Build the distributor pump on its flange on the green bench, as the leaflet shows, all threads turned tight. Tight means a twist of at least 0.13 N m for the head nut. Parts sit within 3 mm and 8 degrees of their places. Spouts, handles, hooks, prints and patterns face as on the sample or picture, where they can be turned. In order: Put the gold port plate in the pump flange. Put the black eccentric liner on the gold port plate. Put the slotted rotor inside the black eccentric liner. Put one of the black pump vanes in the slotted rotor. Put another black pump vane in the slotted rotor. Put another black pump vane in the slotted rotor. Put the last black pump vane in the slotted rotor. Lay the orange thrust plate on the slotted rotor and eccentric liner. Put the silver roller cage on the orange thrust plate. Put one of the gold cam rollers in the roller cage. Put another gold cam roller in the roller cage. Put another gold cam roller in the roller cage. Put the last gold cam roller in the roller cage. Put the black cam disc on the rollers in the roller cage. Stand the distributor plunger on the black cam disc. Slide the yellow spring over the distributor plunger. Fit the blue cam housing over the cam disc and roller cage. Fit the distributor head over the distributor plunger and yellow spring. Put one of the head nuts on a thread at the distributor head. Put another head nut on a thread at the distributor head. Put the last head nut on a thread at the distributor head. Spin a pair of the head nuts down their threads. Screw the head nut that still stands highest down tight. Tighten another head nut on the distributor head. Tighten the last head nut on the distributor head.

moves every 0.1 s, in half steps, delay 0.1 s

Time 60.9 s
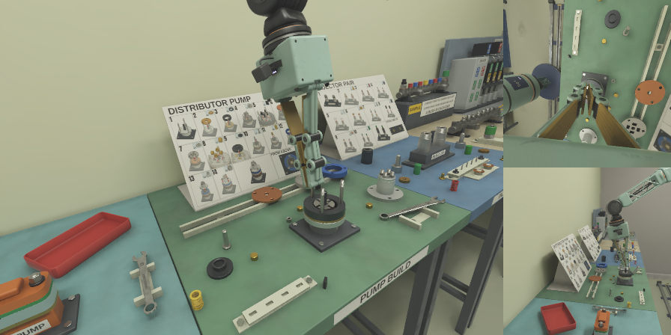C523 R525554359513597479450525583003e593416308

R501532502
R500510500
hold
R499500498500500500500
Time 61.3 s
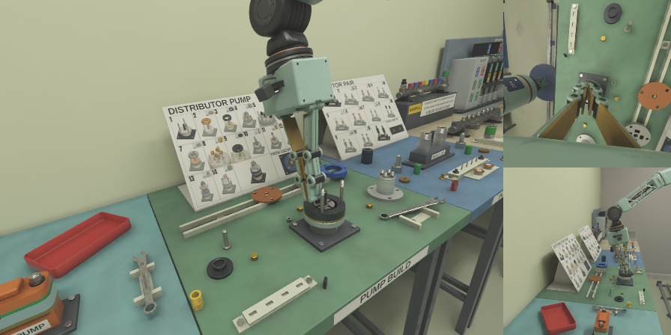C523 R525560360513597479450525583003e591418310

R500500500
hold
R500504500
R502508499
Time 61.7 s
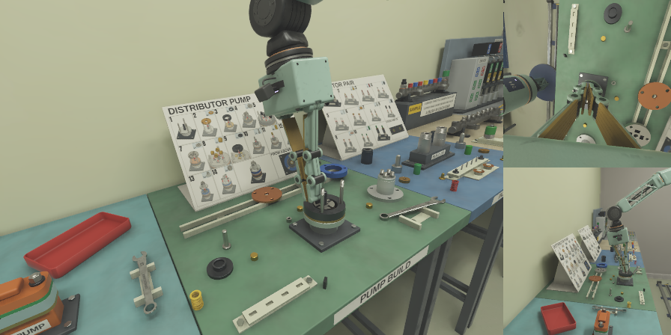C523 R525560360513597479450525583003e591418310

R500510500
R501510502
R499506503
hold
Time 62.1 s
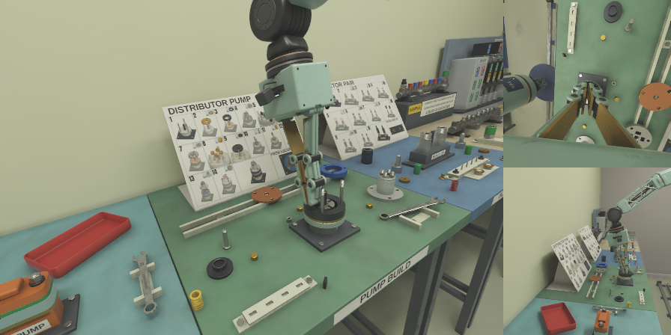C523 R526562360513597479450525583003e590419311

R498500501
R497500504
hold
R497502504
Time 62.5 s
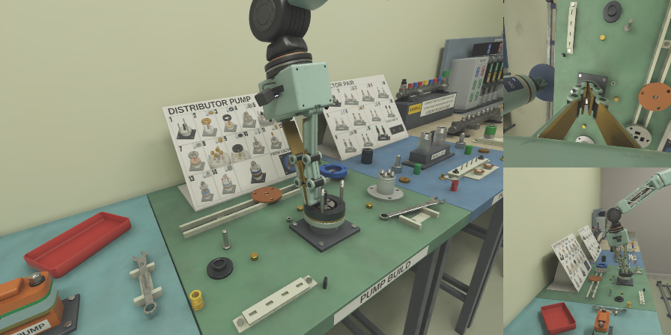C523 R525562360513597478451525583003e590419311

R499504503
R500504500
R502502499
R504502500
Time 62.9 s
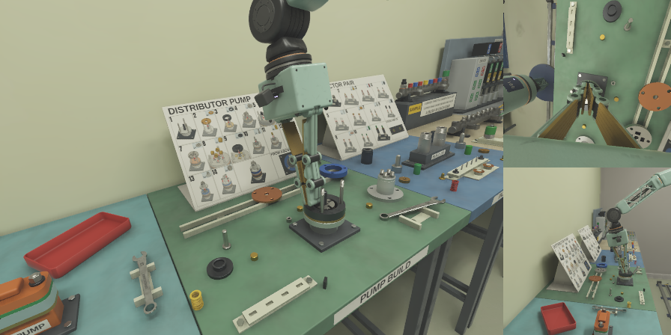C523 R525563360513597478451525583003e590419311

hold
hold
hold
R500500500499500498510
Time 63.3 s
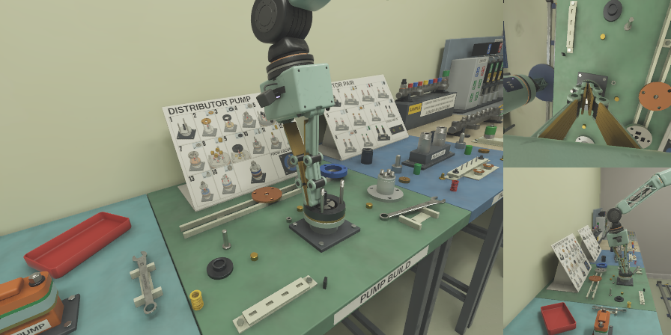C523 R526563360512597479450525583003e590419311

R500500500499500498503
R500498500
R500492500
R498490501
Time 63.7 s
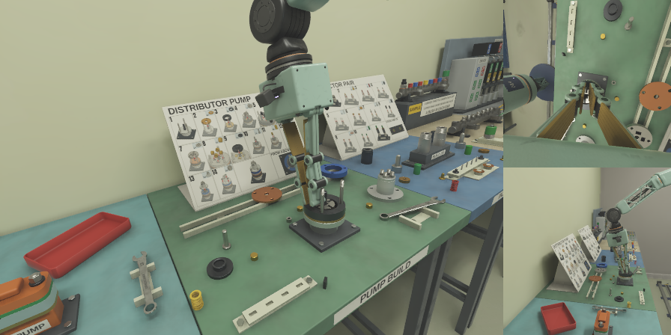C523 R526563360513597478451526583008e590419312

hold
hold
hold
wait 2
R500480500
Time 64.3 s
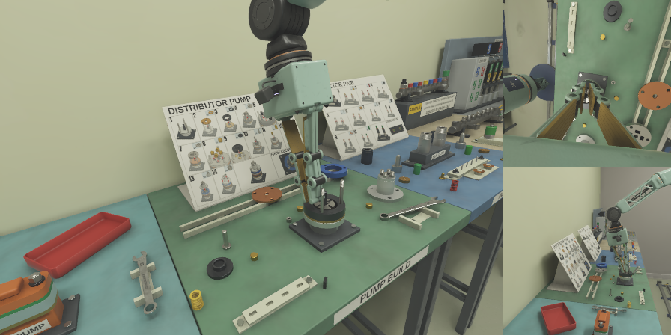C523 R526562360513597478451525583008e590419311

R500460500
R500442500
R499440498503498501500
R499452478506490499500
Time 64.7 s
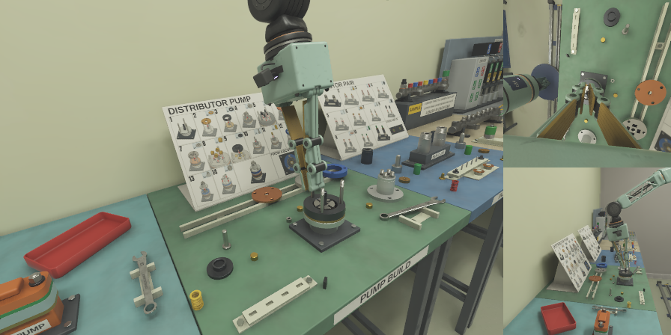C523 R526553361513597479450525583008e592417309

R496470454510480497504
R494492429516470496500
R493504415521462498500
R492510404525458500500
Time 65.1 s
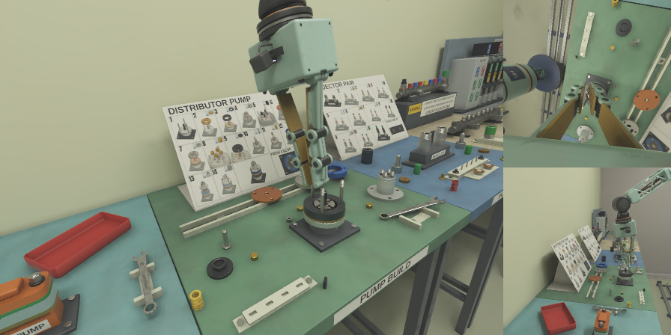C523 R525548350517598490438519576012e594410299

R492520404523458501500
R492532409522460502500
R493544415520462503500
R495554430516470505500
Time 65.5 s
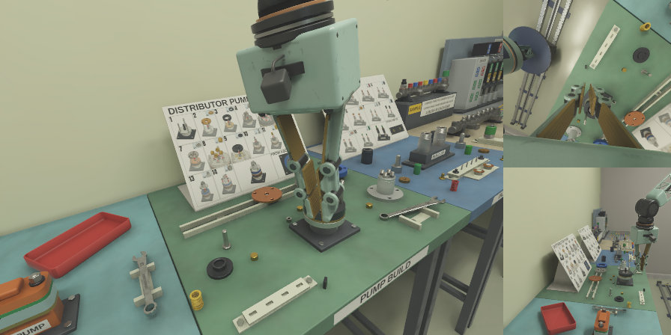C523 R523553331516598512417506556012e596403279

R496562450509478504500
R498566471504486503500
R499564485501492502500
R498548492499498503500
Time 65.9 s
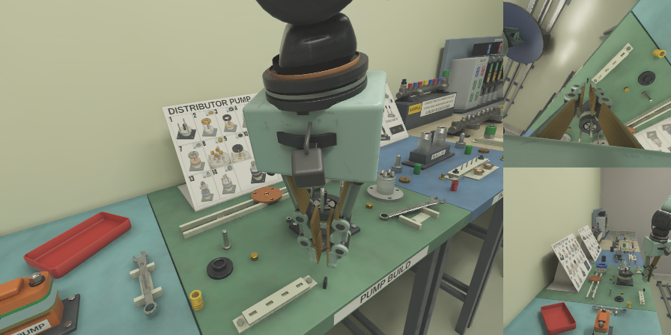C523 R522566321512597522410501543012e593402271

R499526498
R502510499
hold
hold
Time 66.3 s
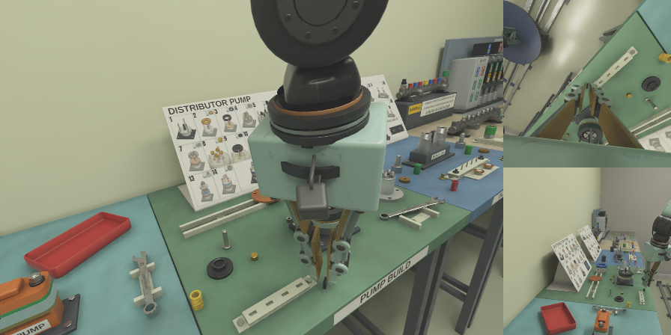C523 R522572320510597522410500543012e589404272

hold
hold
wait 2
R499516503
R499532503500502500500
